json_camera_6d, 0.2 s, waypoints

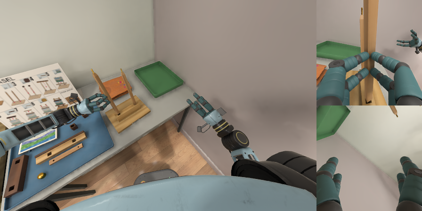R 179 -26 498, -55 -75 38, -54 -3 -84, 112, tips 19 -66 131, 19 66 131, -19 66 131, -19 -66 131. L -282 -34 572, 88 -41 26, 46 56 -68, 2, tips 18 10 129, 19 -8 128, -19 -8 129, -19 9 130. Base. Camera 636, 0 -59 -81
{"right": {"position": [0.179, -0.026, 0.498], "rotation": [-0.641, 0.663, 0.386, -0.539, -0.033, -0.841], "gripper": 0.112, "thumb": [0.019, -0.066, 0.131], "index": [0.019, 0.066, 0.131], "middle": [-0.019, 0.066, 0.131], "ring": [-0.019, -0.066, 0.131]}, "left": {"position": [-0.282, -0.034, 0.572], "rotation": [-0.131, -0.721, -0.681, 0.464, 0.562, -0.685], "gripper": 0.002, "thumb": [0.018, 0.010, 0.129], "index": [0.019, -0.008, 0.128], "middle": [-0.019, -0.008, 0.129], "ring": [-0.019, 0.009, 0.130]}, "base": [0.000, 0.000, 0.000]}

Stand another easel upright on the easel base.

{"right": {"position": [0.180, -0.026, 0.498], "rotation": [-0.642, 0.663, 0.385, -0.539, -0.032, -0.842], "gripper": 0.112, "thumb": [0.019, -0.066, 0.131], "index": [0.019, 0.066, 0.131], "middle": [-0.019, 0.066, 0.131], "ring": [-0.019, -0.066, 0.131]}, "left": {"position": [-0.282, -0.036, 0.573], "rotation": [-0.132, -0.722, -0.679, 0.334, 0.612, -0.717], "gripper": 0.000, "thumb": [0.018, -0.020, 0.105], "index": [0.019, 0.022, 0.111], "middle": [-0.019, 0.021, 0.111], "ring": [-0.019, -0.029, 0.097]}, "base": [0.000, 0.000, -0.002]}
